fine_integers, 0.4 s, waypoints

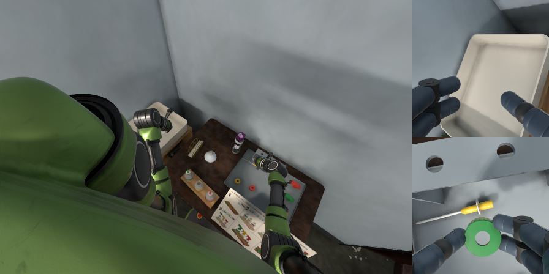R 569 -91 113, 33 -8 -94, -22 -98 0, 26, tips 0 -21 144, 12 20 146, -12 23 146. L 399 482 411, 46 63 -63, 14 -75 -65, 40, tips 0 29 145, 12 -28 146, -12 -27 147. Base. Camera 92 35 1043, 45 26 -86, 50 -87 0
56889,-9071,11305,30351,-3400,5362,2583,0,-2133,14432,1152,2036,14576,-1151,2285,14613,39884,48163,41122,-23323,462,-6436,3957,0,2893,14497,1151,-2804,14609,-1152,-2744,14662,0,0,0

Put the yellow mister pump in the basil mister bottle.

56908,-9050,11284,30352,-3406,5353,1169,0,-562,13887,1152,773,14172,-1151,614,14098,39852,48188,41121,-23217,567,-6516,3976,0,2899,14492,1151,-2813,14603,-1151,-2791,14580,2,-56,-105
